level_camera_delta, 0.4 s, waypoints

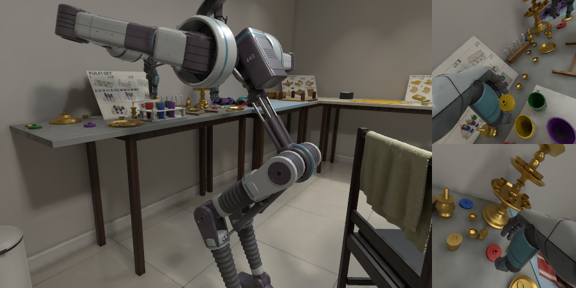R -6 154 2063, 0 100 2, -31 -2 95, 60, tips 21 18 153, 34 98 154, 9 98 155. L -359 98 1580, 0 100 2, 33 2 -94, 46, tips 21 -23 153, 34 -89 154, 9 -90 154. Base. Camera 1047, 0 24 97, 100 0 0

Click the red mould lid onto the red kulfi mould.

R500500500500500500501t500500500 L519490474499464500485t500496499i500502500m500501499 B500500500
